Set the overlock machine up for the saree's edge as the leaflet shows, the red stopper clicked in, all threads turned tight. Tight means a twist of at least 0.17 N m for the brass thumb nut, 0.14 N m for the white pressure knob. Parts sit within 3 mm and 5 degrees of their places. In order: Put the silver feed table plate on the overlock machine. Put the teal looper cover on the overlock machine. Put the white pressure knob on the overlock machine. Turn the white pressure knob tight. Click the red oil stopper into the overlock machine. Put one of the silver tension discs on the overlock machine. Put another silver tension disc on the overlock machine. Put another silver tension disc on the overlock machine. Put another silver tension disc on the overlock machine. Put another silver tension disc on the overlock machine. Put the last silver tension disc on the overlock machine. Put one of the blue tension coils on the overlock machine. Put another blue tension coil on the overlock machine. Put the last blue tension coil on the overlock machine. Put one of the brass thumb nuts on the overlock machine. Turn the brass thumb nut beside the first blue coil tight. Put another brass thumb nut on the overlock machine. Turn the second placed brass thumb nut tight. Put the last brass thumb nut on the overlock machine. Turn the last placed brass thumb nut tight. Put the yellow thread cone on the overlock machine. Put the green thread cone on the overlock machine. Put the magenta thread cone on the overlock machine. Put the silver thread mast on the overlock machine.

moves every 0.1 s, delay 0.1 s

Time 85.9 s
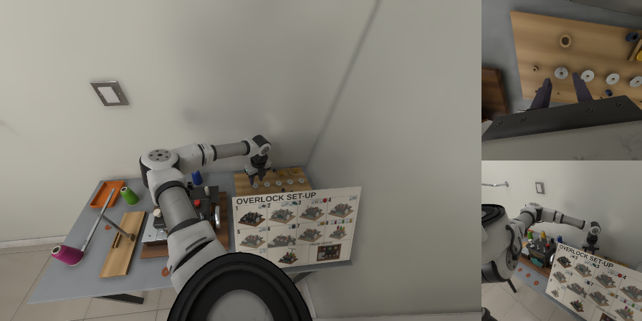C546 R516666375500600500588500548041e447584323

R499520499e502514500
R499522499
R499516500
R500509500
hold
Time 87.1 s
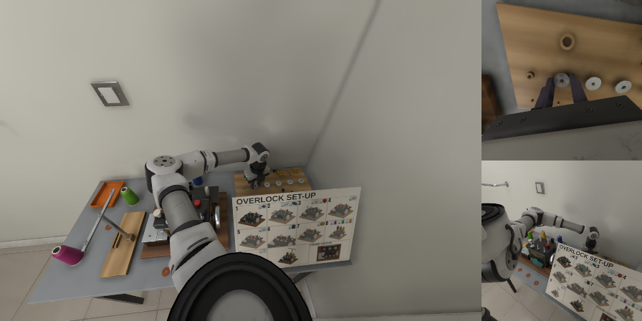C546 R516675375500600500588500548028e448590323

hold
hold
R499487499
R495475496
R484468487
R473467478
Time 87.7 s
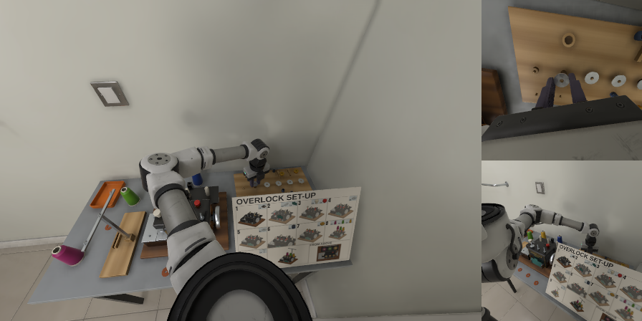C546 R513666372500600500588500548028e443584321

R467467473
R465468472
R465469472e469481465
R465469471e469483461
R465470471
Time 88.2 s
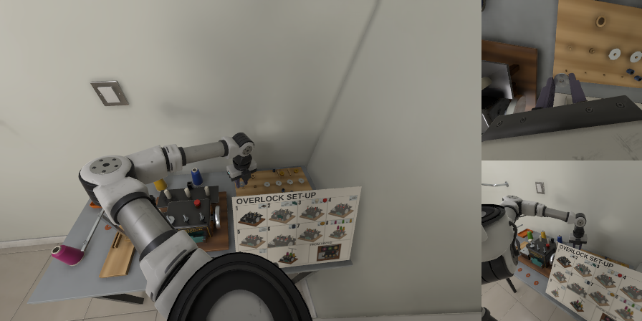C546 R495649357500600501588500548028e426573303

R464471471
R462476469
R461479468
R460483467
R459485467
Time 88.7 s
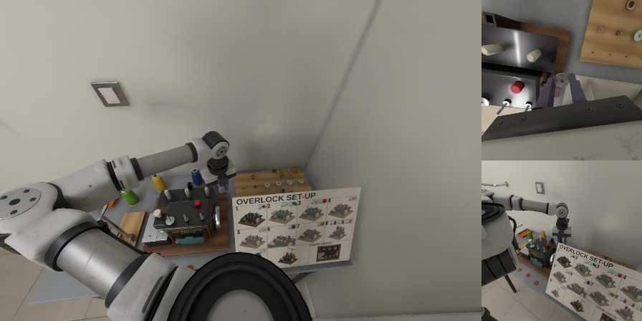C546 R473636339500600501588500548028e414565276

R459486467
R459487467
R461489468
R464491471e499502447
R472494477e501503458
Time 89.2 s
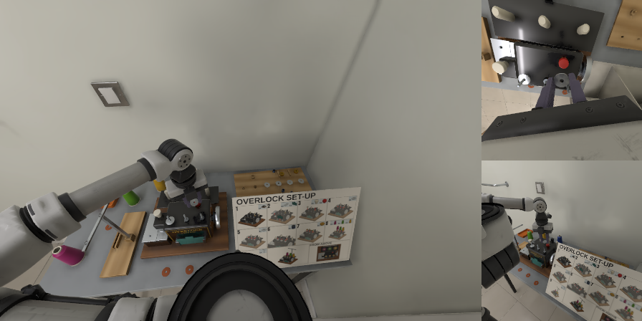C546 R453630322500600501588500548028e410562245

R480497484e502502472
R490499492e501499486
R497500497e501499497
Re500499499
R500500500500500499500
